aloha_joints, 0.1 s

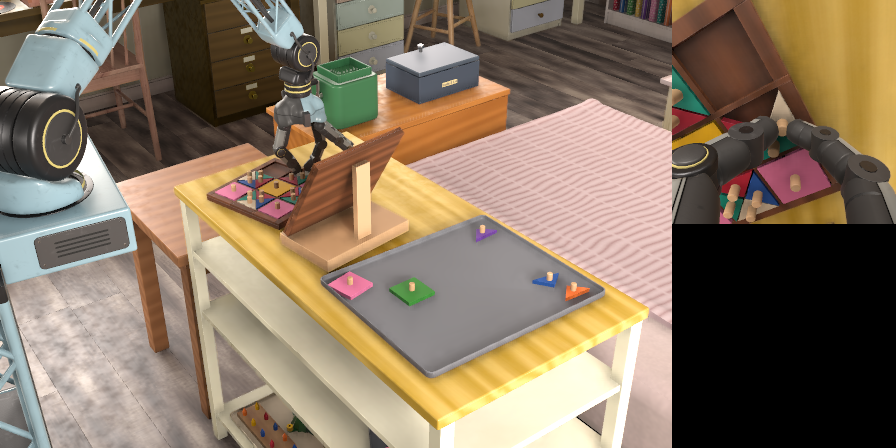R joints -42 54 -14 93 20 35 23, 658 383 45, 0 0 -100, 99 -11 0, 6, tips 0 -17 177, 30 126 156, 0 12 179, -30 126 156. Torso joints 575. Base. Camera -34 -1352 983, 35 79 -51, 90 -43 -4
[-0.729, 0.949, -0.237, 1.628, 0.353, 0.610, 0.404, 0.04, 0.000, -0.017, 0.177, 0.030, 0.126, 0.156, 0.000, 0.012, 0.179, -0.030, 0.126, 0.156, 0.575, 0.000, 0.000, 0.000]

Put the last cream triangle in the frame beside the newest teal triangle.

[-0.729, 0.949, -0.238, 1.629, 0.353, 0.608, 0.405, 0.00, 0.000, -0.020, 0.175, 0.030, 0.128, 0.154, 0.000, 0.009, 0.176, -0.030, 0.128, 0.153, 0.575, 0.000, 0.000, 0.000]
